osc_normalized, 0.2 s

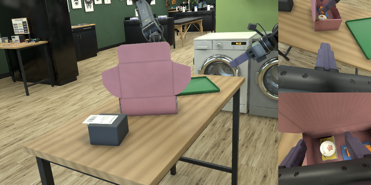R 531 -215 135, 59 31 -74, 46 -89 0, 90. L 440 77 207, 19 -82 -54, -98 -19 -4, 0. Base. Camera 1542 354 460, -79 -53 -30, -53 84 -9

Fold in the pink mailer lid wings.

[0.000, 0.000, 0.000, 0.000, 0.000, 0.000, -0.91, 0.000, 0.000, 0.000, 0.000, 0.000, 0.000, 1.00, 0.000, -0.111, 0.000]
